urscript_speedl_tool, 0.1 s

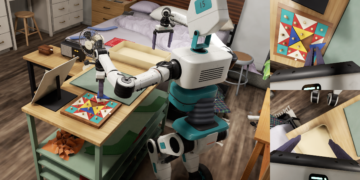R 262 726 1833, 0 100 0, -89 0 -46, 128. L -132 836 1289, 1 100 1, -2 -1 100, 10. Base. Camera 1687, 4 52 85, 100 -8 0

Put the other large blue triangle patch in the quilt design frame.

speedl(in_tool([0.000, 0.000, 0.000, 0.00, 0.00, 0.00]), a=5) # right
rq_move(0) # right
speedl(in_tool([0.096, -0.099, 0.027, -0.02, 0.00, -0.85]), a=5) # left
rq_move(255) # left
set_base([0.000, 0.000, 0.00])
